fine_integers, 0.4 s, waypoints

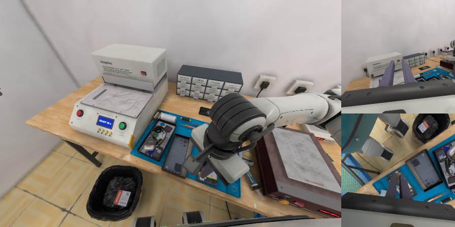R 263 -121 92, 0 -1 -100, 92 40 0, 9. L 377 345 354, 73 -68 1, -68 -73 0, 24. Base. Head -5 46. Camera 150 -7 484, 70 -6 -72, -9 -100 0
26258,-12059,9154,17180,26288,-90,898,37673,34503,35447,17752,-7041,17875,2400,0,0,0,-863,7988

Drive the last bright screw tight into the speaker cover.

26258,-12059,8754,27442,15289,-53,0,37625,34523,35457,17757,-7042,17873,2400,0,-3,0,-863,7984
